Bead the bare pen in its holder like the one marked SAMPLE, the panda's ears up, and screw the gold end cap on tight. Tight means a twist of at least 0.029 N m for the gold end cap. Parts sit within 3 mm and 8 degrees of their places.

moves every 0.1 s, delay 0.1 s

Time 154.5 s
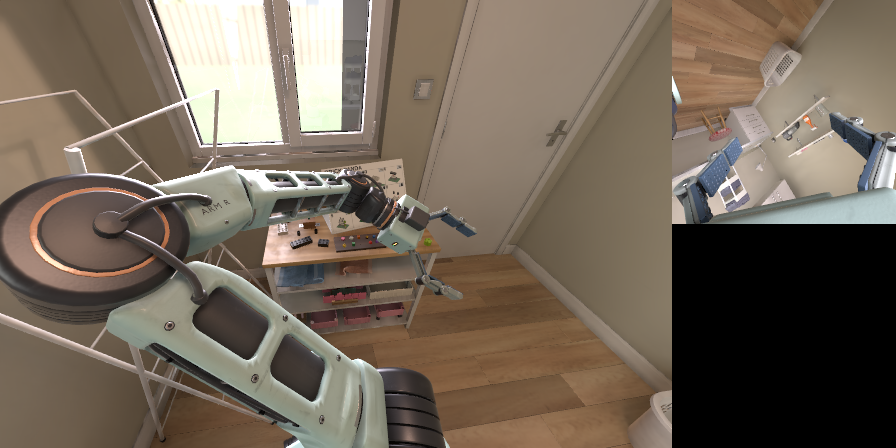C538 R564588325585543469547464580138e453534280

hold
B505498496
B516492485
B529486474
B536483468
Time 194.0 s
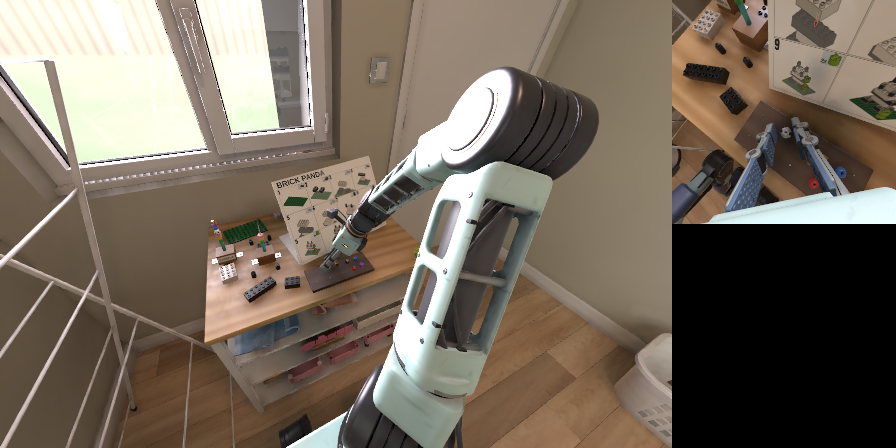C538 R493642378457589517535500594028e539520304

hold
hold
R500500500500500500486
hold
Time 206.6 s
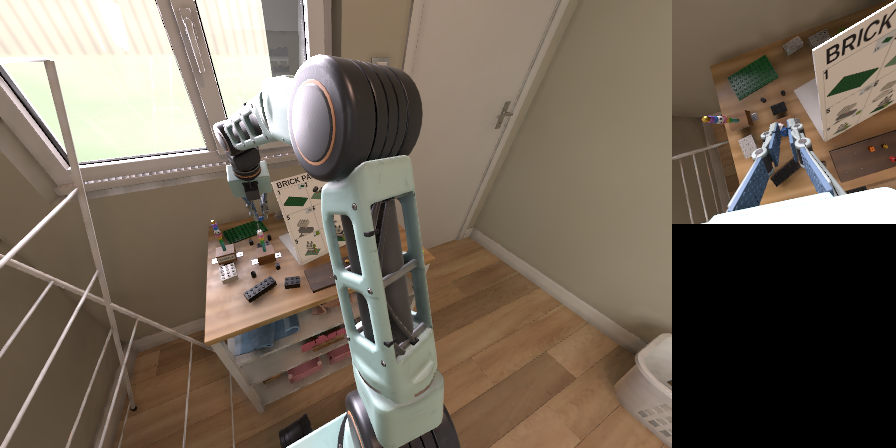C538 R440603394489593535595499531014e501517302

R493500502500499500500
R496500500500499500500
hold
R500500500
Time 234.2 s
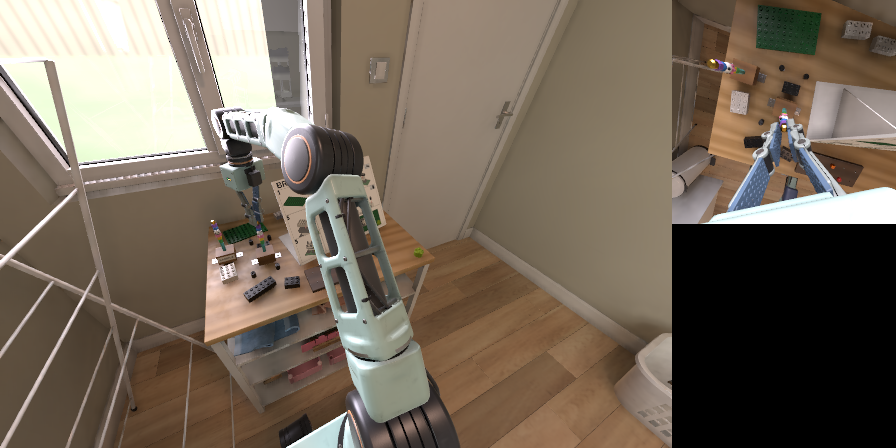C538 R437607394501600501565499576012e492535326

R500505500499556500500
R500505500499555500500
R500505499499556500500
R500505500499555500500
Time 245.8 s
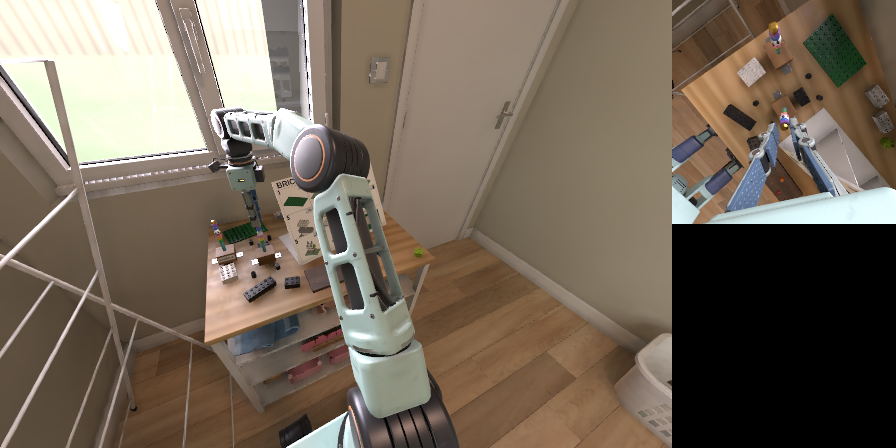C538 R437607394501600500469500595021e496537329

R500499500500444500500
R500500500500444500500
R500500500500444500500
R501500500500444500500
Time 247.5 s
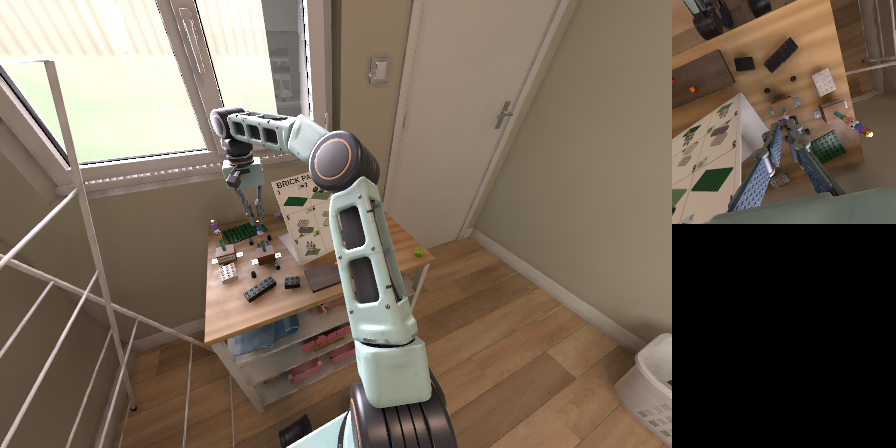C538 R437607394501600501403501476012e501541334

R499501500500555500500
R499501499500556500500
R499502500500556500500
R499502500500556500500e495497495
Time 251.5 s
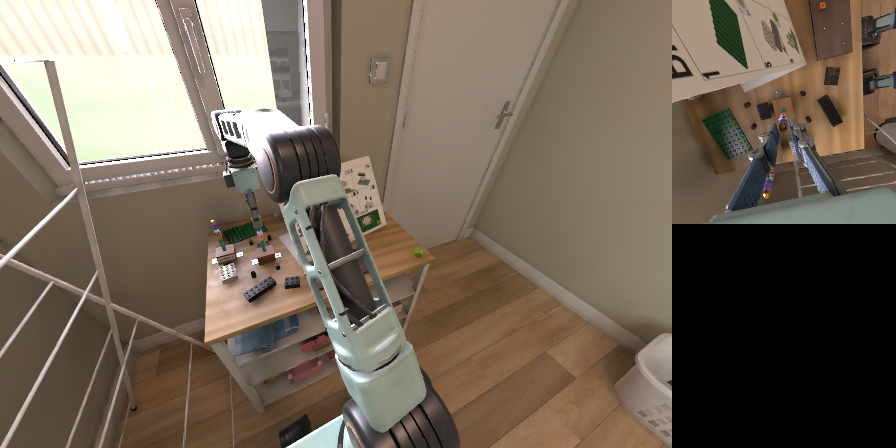C538 R437608394501600501552500414021e485533321

R500499500500444500500
R500499500500444500500
R501499500500444500500
R501499500500444500500
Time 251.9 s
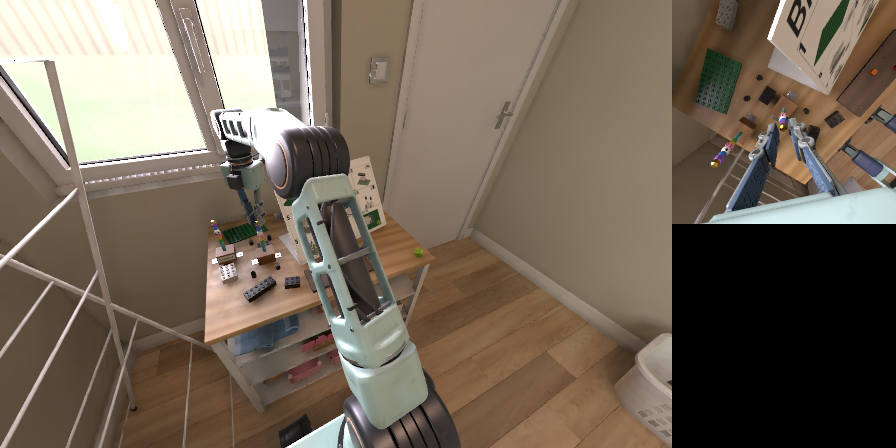C538 R437607394501600501598499480021e488534323

R500500500500444500500e510503508
R500500500500444500500
R500500501500445500500
R500500500500444500500
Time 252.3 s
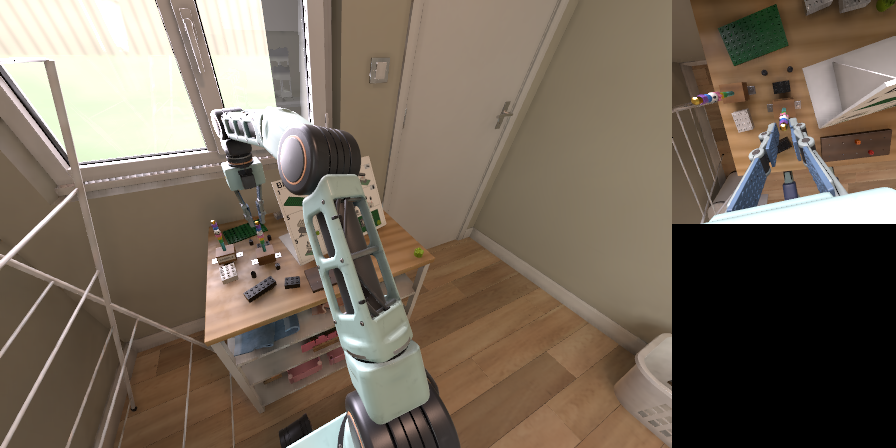C538 R437607394501600501574499567021e493535326

R500500500500445500500
R500500500500445500500
R500500500500444500500
R501500500500444500500
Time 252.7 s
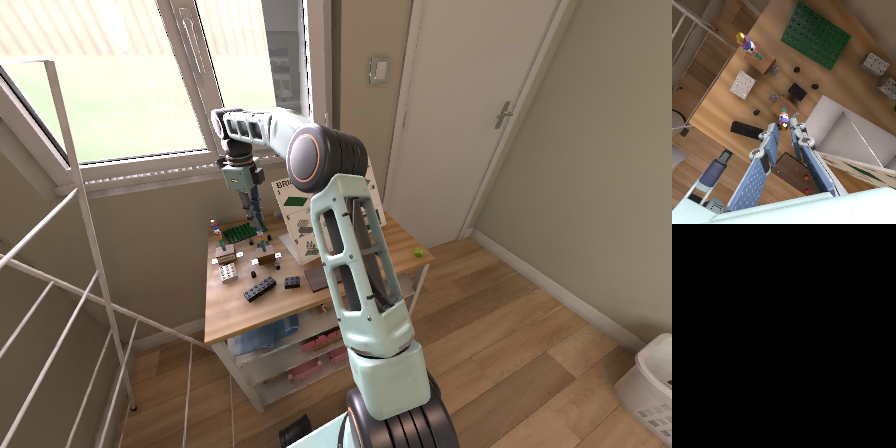C538 R437607394501600501512499599021e495536328

R500500500500445500500
R500500500500444500500
R500500500500444500500e508506508
R500500500501445500500
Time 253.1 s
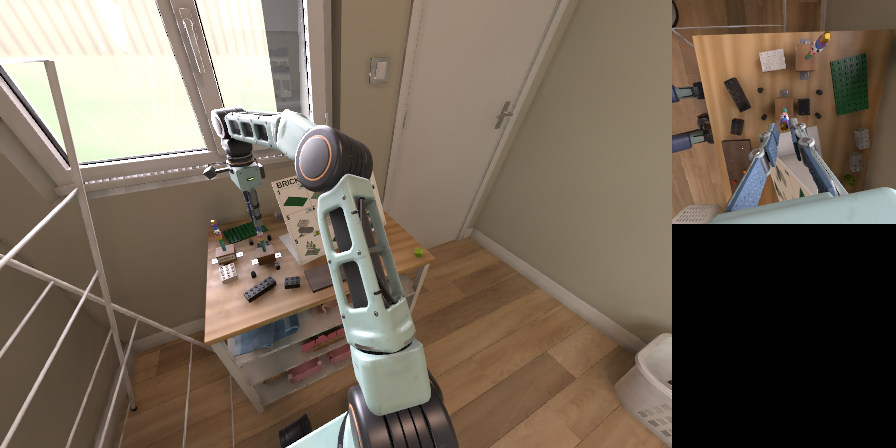C538 R437607394501600500434500575021e497538330

R500500500501445500500
R500499500500444500500
R501500501500449500500
R500500500500467500500
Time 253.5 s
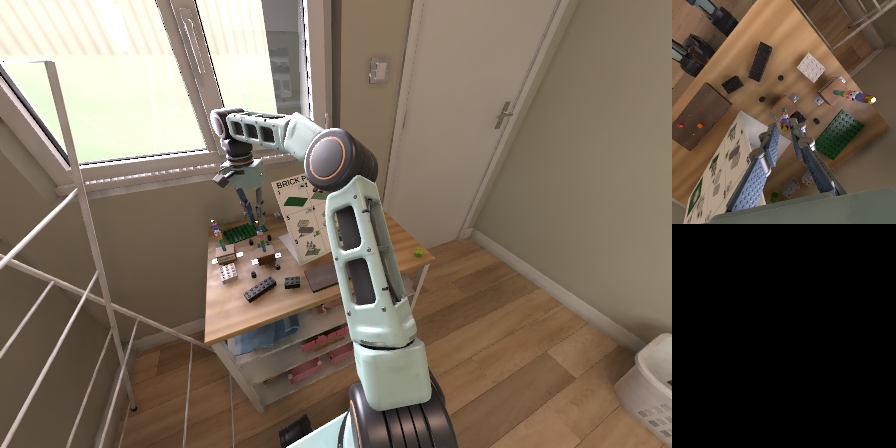C538 R437607394501600501400501493021e501541334

R500500499500488500500
hold
R500501500500500500489
R500500500
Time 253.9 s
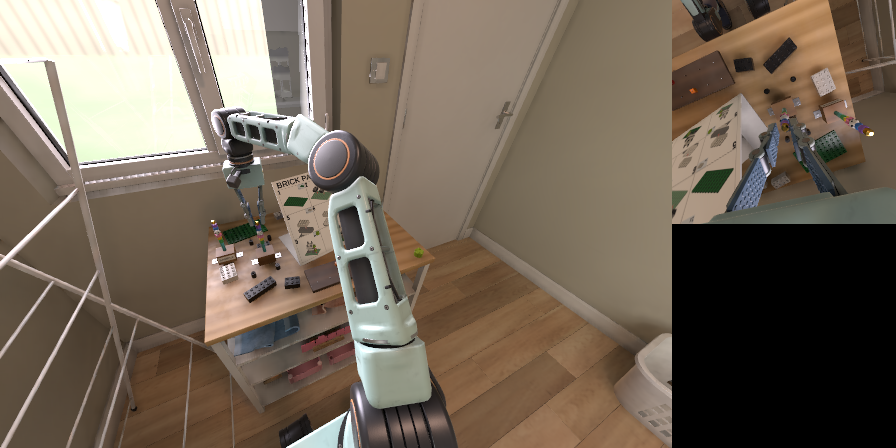C538 R437607394501600501404501473021e501541334

hold
hold
hold
R500500500500501500497
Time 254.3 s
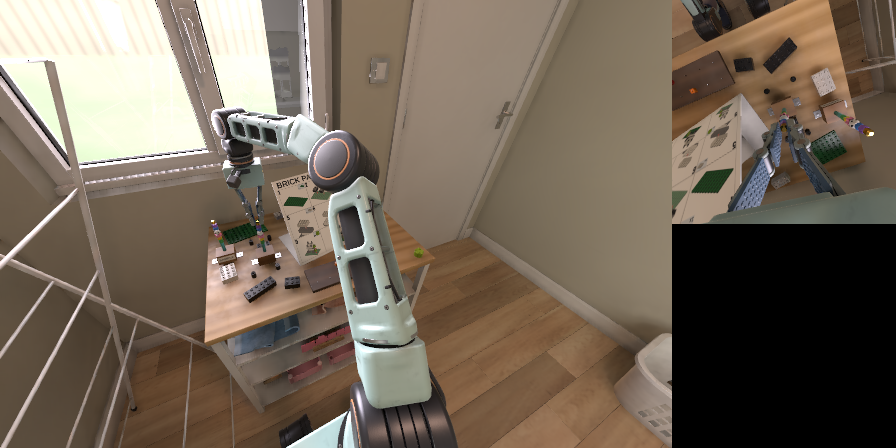C538 R437608394501600501404501473012e501541334

hold
hold
R500500500500523500500e499500499
R499500500500546500500
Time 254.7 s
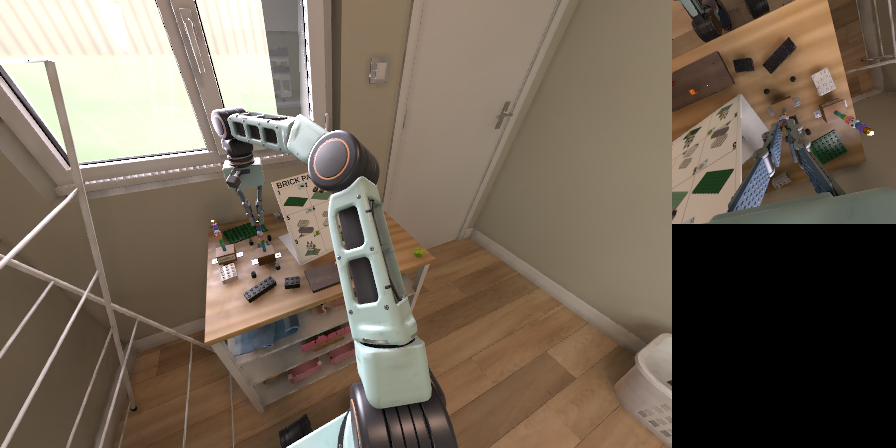C538 R437608394501600501403501474012e501541334

R499501500500555500500
R499501500500556500500
R499501500500556500500
R499502500500556500500
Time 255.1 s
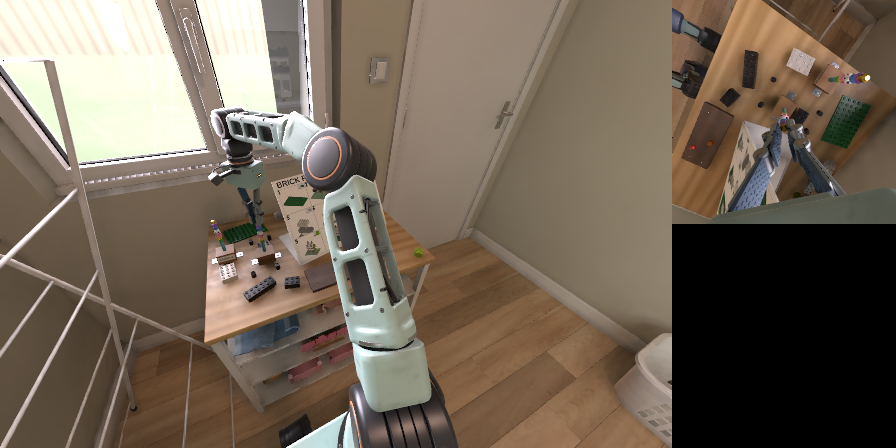C538 R437607394501600501411500546012e499539332

R500502500500556500500
R500502500499556500500
R500503500499555500500e495498496
R500503499500555500500
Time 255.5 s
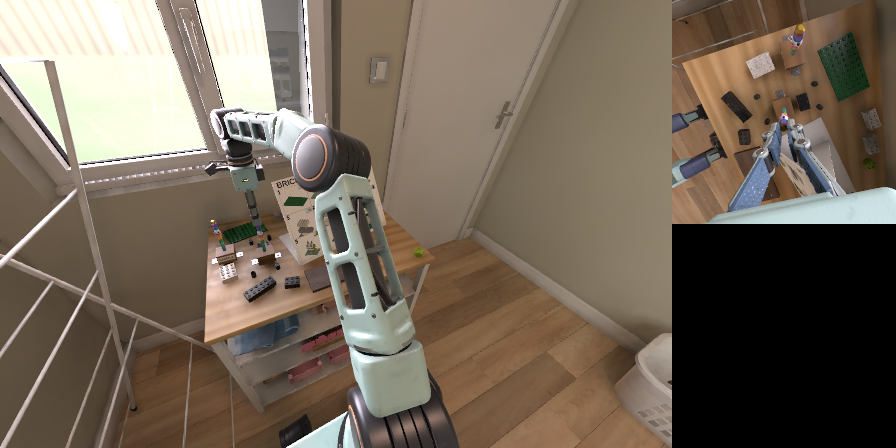C538 R437607394501600501475499597012e495537329

R500504499500556500500
R499504500499557500500
R500504500499557500500
R500505500499555500500
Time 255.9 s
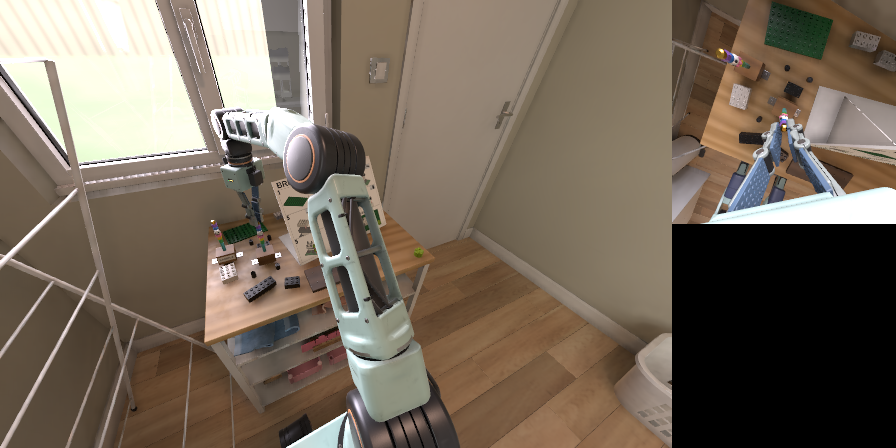C538 R437607394500600501555499584012e493535326

R500505499499555500500
R500505500499555500500
R500505499499556499500e494500497
R499505500499557499500
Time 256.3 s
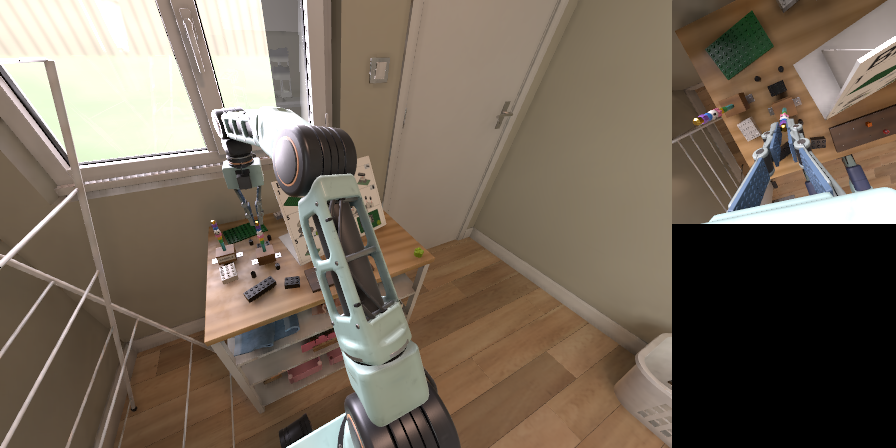C538 R437607394500600501600500506012e489534323

R499505500499555500500
R500506500500556500500
R500506500500557500500
R500506500499556500500
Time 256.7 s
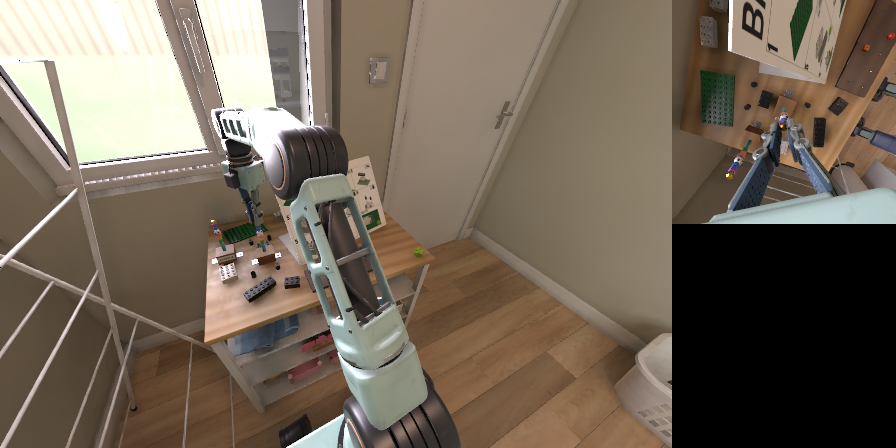C538 R437607394500600501572501431012e486533321

R500506500499556500500
R500506500499555499500
R501506499499556499500
R501506499499552499500
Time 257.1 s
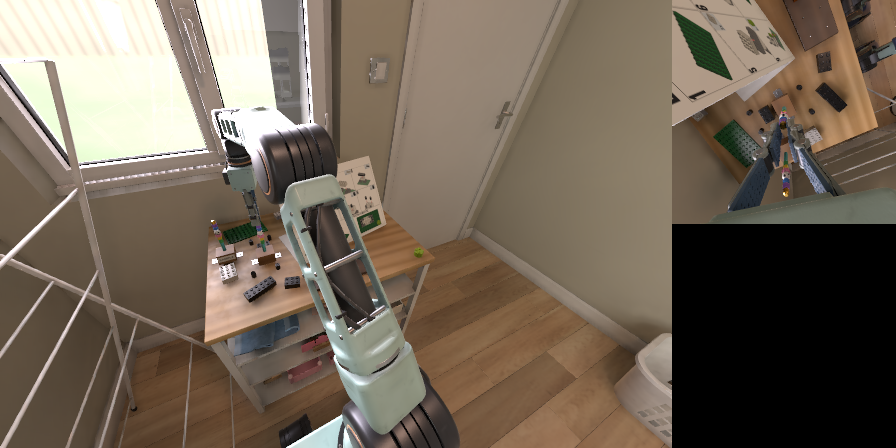C538 R437607394500600502497502400012e482533319

R501505499499533500500
R500505499499512500500
hold
hold
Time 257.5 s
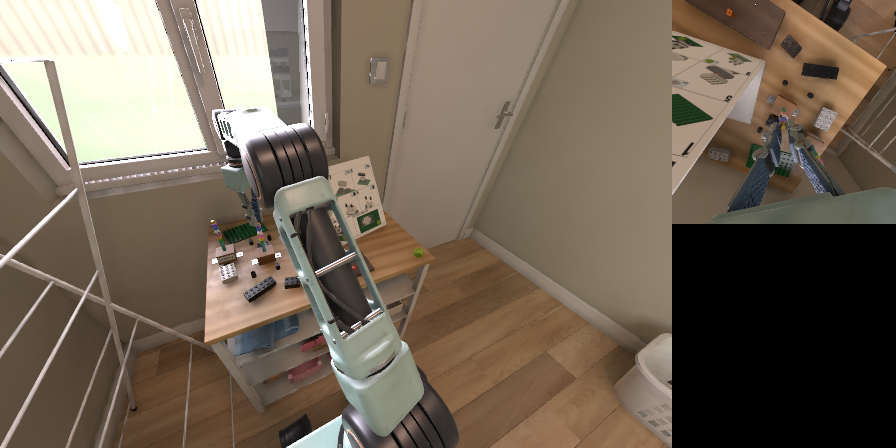C538 R437607394500600501458501409012e481533318

R500504499499500499510
R501504499499500499509
R500502500
hold
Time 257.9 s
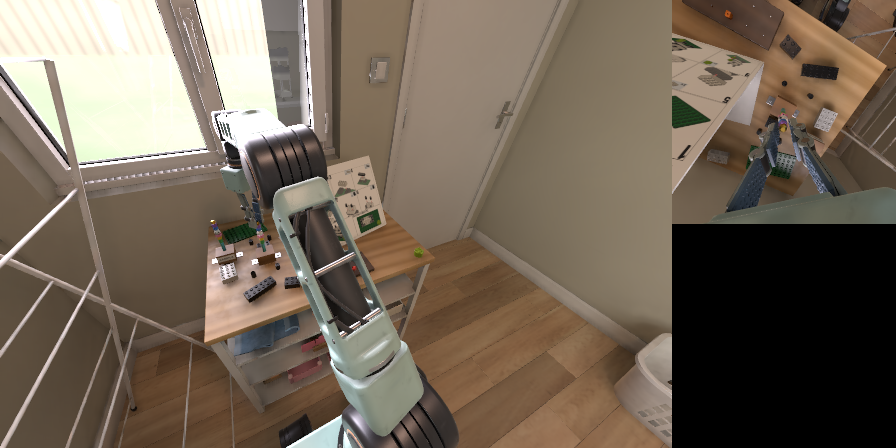C538 R437608394501600500458501409021e480533318

R500500500500496500500
R500500500500477500500
R500499500500456500500e510499505
R500499500500447500500
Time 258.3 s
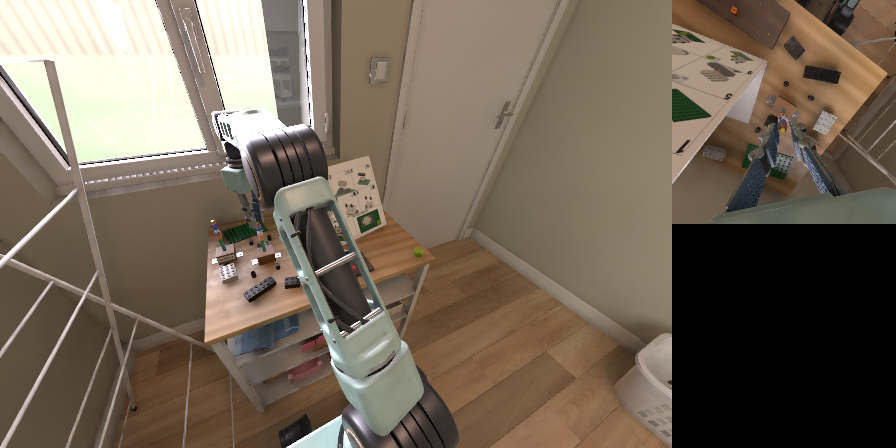C538 R437608394501600501480501402021e482533319

R501499501500445501500
R500500500500446501500
R501499500500445500500
R500499500500445500500
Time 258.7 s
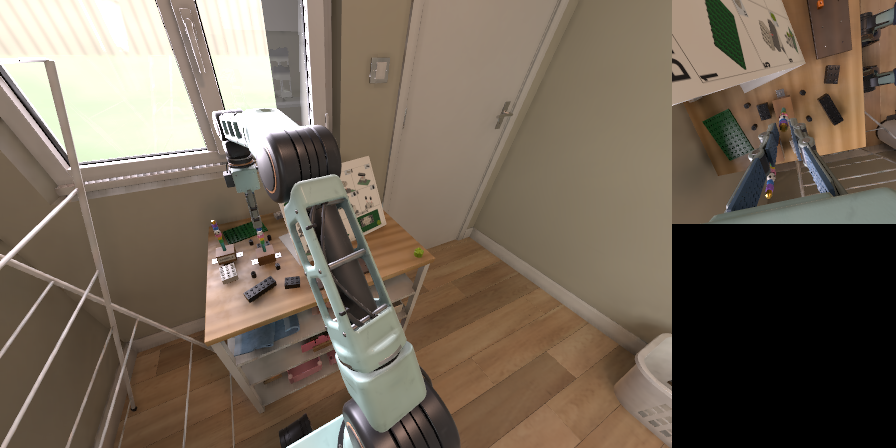C538 R437608394501600501549500413021e485533321

R500499501500446500500
R500499500500446500500
R500499500500445500500
R501499500500445500500
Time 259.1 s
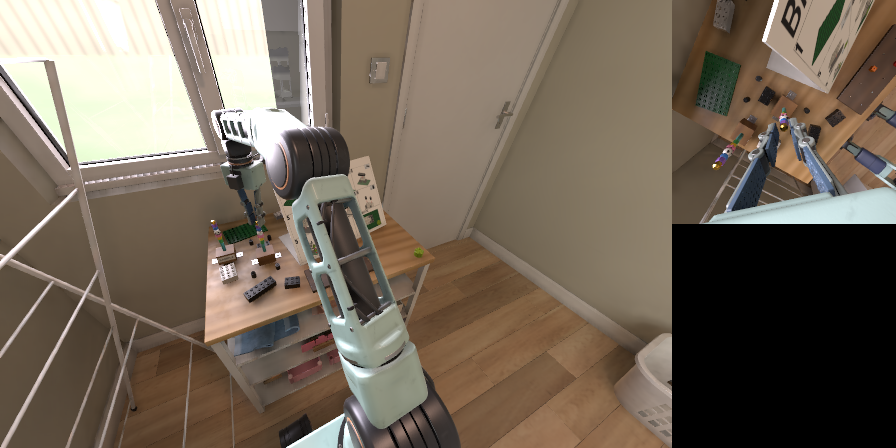C538 R437608394501600501599499486021e489534323

R501499500500445500500
R501499500500446500500
R500500500500449500500e509503507
R500501500500467500500
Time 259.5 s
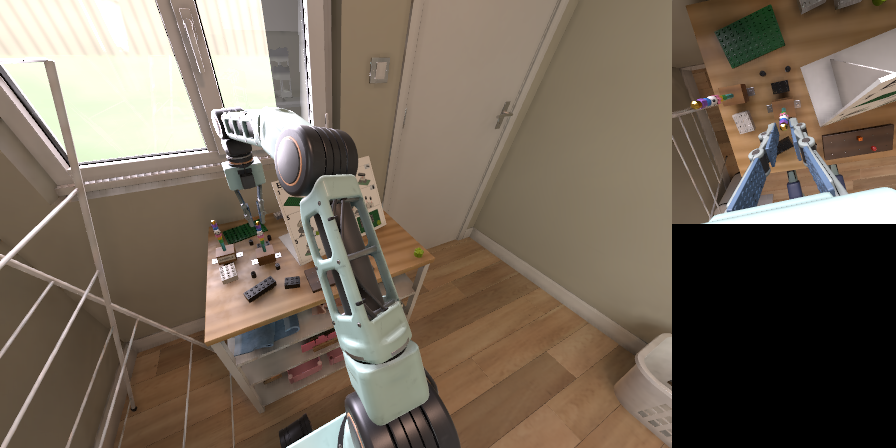C538 R437607394501600501578499562021e492535326

R500501500500488500500
hold
R500500500500500500488
hold
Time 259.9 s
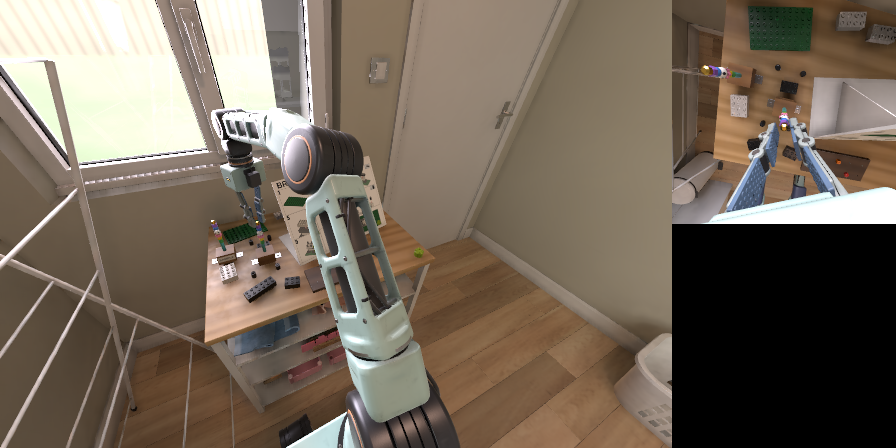C538 R437608394501600501564499577021e493535326

hold
hold
hold
R500499500500501500497
hold
